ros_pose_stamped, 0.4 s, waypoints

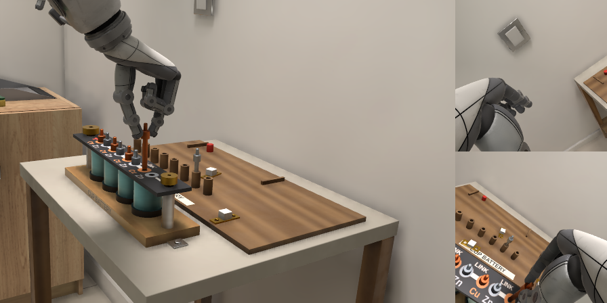R 470 -184 147, 2 0 -100, 100 -1 2, 2, tips 16 38 134, 17 63 135, 7 48 68, -11 47 61. L 540 342 305, 0 0 -100, -100 0 0, 104, tips 9 10 133, 25 -112 135, 6 -113 135, -11 -113 131. Base. Camera 111 -868 343, 58 76 -28, 81 -59 7
right_pose: {position: {x: 0.4702, y: -0.1838, z: 0.1471}, orientation: {x: 0.711, y: 0.703, z: 0.008, w: 0.005}}
right_gripper: {position: 0.0016}
right_thumb: {thumb_x: 0.0164, thumb_y: 0.0376, thumb_z: 0.1339}
right_index: {index_x: 0.0171, index_y: 0.0625, index_z: 0.1352}
right_middle: {middle_x: 0.0073, middle_y: 0.0482, middle_z: 0.0681}
right_ring: {ring_x: -0.0111, ring_y: 0.0466, ring_z: 0.0606}
left_pose: {position: {x: 0.5399, y: 0.3419, z: 0.3049}, orientation: {x: 0.707, y: -0.707, z: -0.001, w: 0.001}}
left_gripper: {position: 0.1037}
left_thumb: {thumb_x: 0.0088, thumb_y: 0.0100, thumb_z: 0.1331}
left_index: {index_x: 0.0249, index_y: -0.1124, index_z: 0.1349}
left_middle: {middle_x: 0.0065, middle_y: -0.1126, middle_z: 0.1353}
left_ring: {ring_x: -0.0113, ring_y: -0.1132, ring_z: 0.1313}
base: {forward: 0.0000, left: 0.0000, turn_left: 0.000}

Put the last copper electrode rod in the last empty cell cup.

right_pose: {position: {x: 0.4696, y: -0.1841, z: 0.1429}, orientation: {x: 0.711, y: 0.703, z: 0.011, w: 0.003}}
right_gripper: {position: 0.0001}
right_thumb: {thumb_x: 0.0179, thumb_y: 0.0507, thumb_z: 0.1299}
right_index: {index_x: 0.0186, index_y: 0.0501, index_z: 0.1310}
right_middle: {middle_x: 0.0073, middle_y: 0.0476, middle_z: 0.0684}
right_ring: {ring_x: -0.0111, ring_y: 0.0467, ring_z: 0.0606}
left_pose: {position: {x: 0.5397, y: 0.3419, z: 0.3050}, orientation: {x: 0.707, y: -0.707, z: -0.001, w: 0.001}}
